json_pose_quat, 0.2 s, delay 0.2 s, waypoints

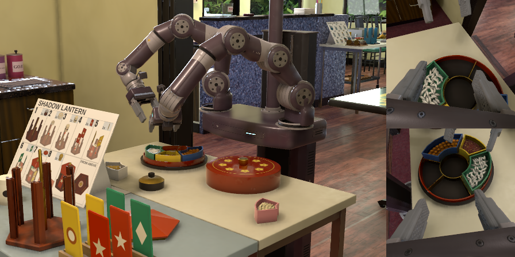R 315 -274 139, 2 69 -72, 100 -2 1, 75. L 370 -147 129, -43 -69 -58, -84 54 -2, 75. Base. Camera 1653 1325 583, -68 -70 -23, -72 70 0
{"right": {"position": [0.315, -0.274, 0.139], "rotation": [0.258, -0.660, -0.651, -0.272], "gripper": 0.075}, "left": {"position": [0.370, -0.147, 0.129], "rotation": [0.398, 0.423, -0.782, 0.226], "gripper": 0.075}, "base": [0.000, 0.000, 0.000]}

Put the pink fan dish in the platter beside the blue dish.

{"right": {"rotation": [0.260, -0.658, -0.654, -0.270]}, "left": {"position": [0.356, -0.133, 0.129], "rotation": [0.403, 0.426, -0.778, 0.225]}}
